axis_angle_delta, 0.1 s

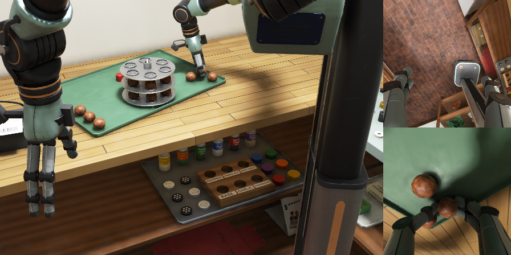R 259 -634 888, -24 -4 -97, 17 -99 0, 28, tips 0 -23 145, 12 21 146, -12 22 147. L 419 366 1153, 0 0 -100, 0 -100 0, 126, tips 0 75 145, 12 -74 147, -12 -74 147. Base. Camera 143 951 1620, 8 -85 -52, -100 -9 -1

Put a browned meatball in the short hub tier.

right position: 0.5 0.7 3.0; rotation: 0.00 0.02 1.00 3.3; gripper: 1.3; thumb: 0.0 0.8 -0.2; index: 0.0 -0.5 -0.1; middle: 0.0 -0.7 -0.2
left position: 0.0 0.0 0.0; rotation: -0.43 -0.90 0.00 0.1
base: 0.0 0.0 0.0
